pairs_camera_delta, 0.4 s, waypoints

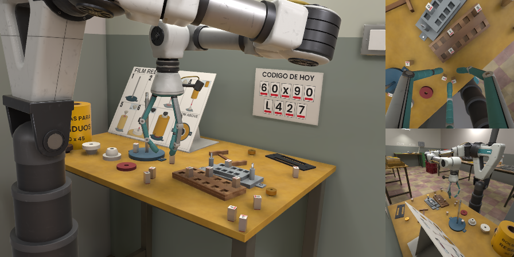R -69 54 959, -3 97 23, -44 19 -88, 41, tips 0 -27 199, 23 14 199, -24 13 199. Base. Camera 1162, 3 -97 -23

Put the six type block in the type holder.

position x=-46 y=+14 z=-14 rotation rx=-1.1 ry=+35.7 rz=+8.3 grip=+1 thumb thumb_x=+0 thumb_y=+1 thumb_z=+0 index index_x=+0 index_y=+0 index_z=+0 middle middle_x=+1 middle_y=-1 middle_z=+0 | base forward=+0 left=+0 turn_left=+0.0
